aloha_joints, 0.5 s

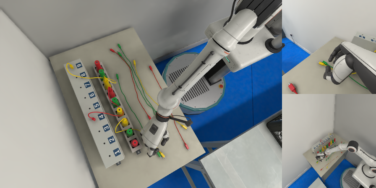R joints -18 54 89 -72 -25 101, 711 349 43, -12 44 -89, 95 30 2, 8, tips 25 45 155, 25 88 156, 9 62 105, -14 57 94, -30 55 85. Torso joints 580. Base. Camera 849 273 891, -20 -25 -95, -89 45 7
[-0.309, 0.934, 1.561, -1.263, -0.434, 1.768, 0.06, 0.025, 0.045, 0.155, 0.025, 0.088, 0.156, 0.009, 0.062, 0.105, -0.014, 0.057, 0.094, -0.030, 0.055, 0.085, 0.580, 0.000, 0.000, 0.000]

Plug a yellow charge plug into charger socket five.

[-0.334, 0.935, 1.604, -0.950, -0.462, 1.478, 0.06, 0.025, 0.045, 0.155, 0.026, 0.088, 0.156, 0.009, 0.062, 0.105, -0.014, 0.057, 0.094, -0.030, 0.055, 0.084, 0.580, 0.000, 0.000, 0.000]
